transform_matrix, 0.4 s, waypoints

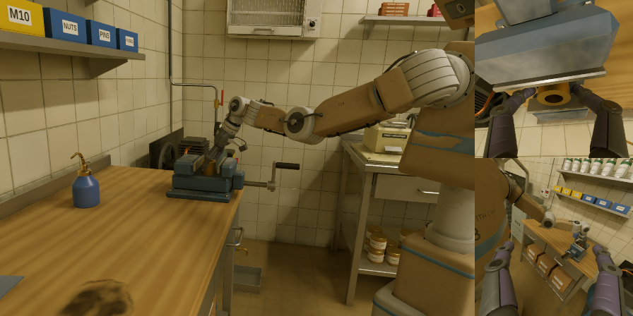R 274 -106 1273, 9 99 -14, 97 -5 25, 126, tips 0 -74 146, 0 74 147. L 644 391 987, 39 27 -88, -58 82 0, 59, tips 0 38 146, 0 -38 146. Camera -278 972 1296, 77 -59 -25, -60 -80 5
right matrix: -0.235 0.968 0.089 0.274 0.161 -0.052 0.986 -0.106 0.959 0.246 -0.144 1.273; gripper: 0.126; thumb: 0.000 -0.074 0.146; index: 0.000 0.074 0.147
left matrix: -0.722 -0.575 0.385 0.644 -0.507 0.818 0.273 0.391 -0.472 0.002 -0.882 0.987; gripper: 0.059; thumb: 0.000 0.038 0.146; index: 0.000 -0.038 0.146

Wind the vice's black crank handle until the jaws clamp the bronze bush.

right matrix: -0.236 0.968 0.090 0.274 0.162 -0.052 0.985 -0.106 0.958 0.247 -0.144 1.273
left matrix: -0.721 -0.576 0.384 0.643 -0.507 0.817 0.273 0.391 -0.471 0.002 -0.882 1.001; gripper: 0.064; thumb: 0.000 0.041 0.146; index: 0.000 -0.040 0.146
